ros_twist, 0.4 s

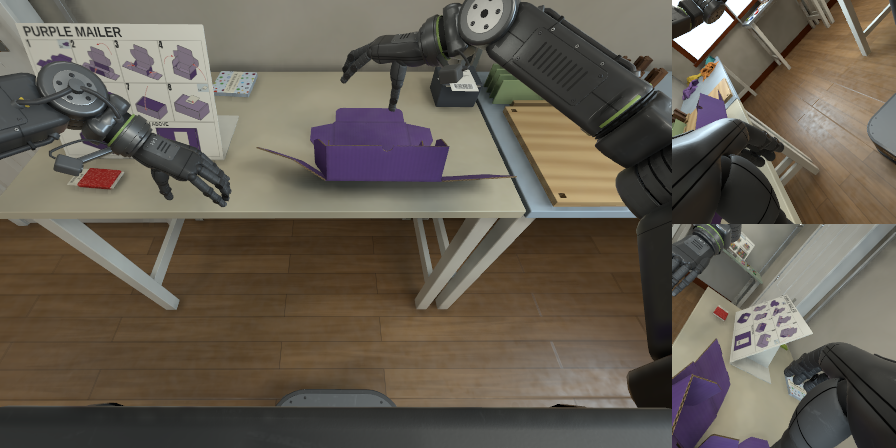R 614 -57 1075, 14 31 -94, 38 86 34, 81, tips 12 -10 103, 17 88 104, 3 89 105, -11 89 102, -24 88 86. L 451 247 976, 0 -2 -100, 11 99 -2, 81, tips 13 10 103, 18 -89 104, 3 -89 106, -10 -89 102, -24 -87 86. Base. Head 0 55. Camera 126 1 1372, 56 0 -83, 0 -100 0

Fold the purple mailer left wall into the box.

right_twist: {linear: {x: -0.030, y: -0.107, z: -0.001}, angular: {x: -0.42, y: 0.66, z: -1.26}}
right_gripper: {position: 0.056}
right_thumb: {thumb_x: 0.000, thumb_y: 0.041, thumb_z: 0.002}
right_index: {index_x: 0.000, index_y: -0.035, index_z: 0.003}
right_middle: {middle_x: 0.000, middle_y: -0.040, middle_z: 0.000}
right_ring: {ring_x: 0.000, ring_y: -0.038, ring_z: 0.000}
right_little: {little_x: 0.000, little_y: -0.016, little_z: 0.008}
left_twist: {linear: {x: 0.000, y: 0.000, z: 0.000}, angular: {x: 0.00, y: 0.00, z: 0.00}}
left_gripper: {position: 0.081}
left_thumb: {thumb_x: 0.000, thumb_y: 0.000, thumb_z: 0.000}
left_index: {index_x: 0.000, index_y: 0.000, index_z: 0.000}
left_middle: {middle_x: 0.000, middle_y: 0.000, middle_z: 0.000}
left_ring: {ring_x: 0.000, ring_y: 0.000, ring_z: 0.000}
left_little: {little_x: 0.000, little_y: 0.000, little_z: 0.000}
cmd_vel: {linear: {x: 0.000, y: 0.000}, angular: {z: 0.000}}
head: {pan: 0.00, tilt: 0.00}
